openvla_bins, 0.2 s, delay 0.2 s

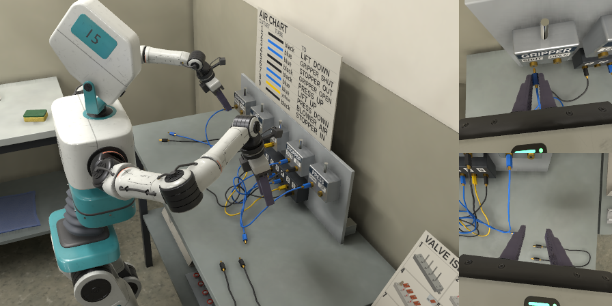R 112 130 1569, 26 78 57, 26 51 -82, 45. L -10 -196 2182, 46 64 62, 40 48 -78, 14. Base. Camera 2010, 1 -85 -52

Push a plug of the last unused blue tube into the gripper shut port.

128 128 128 128 128 128 91 129 127 128 128 129 130 0 128 128 128
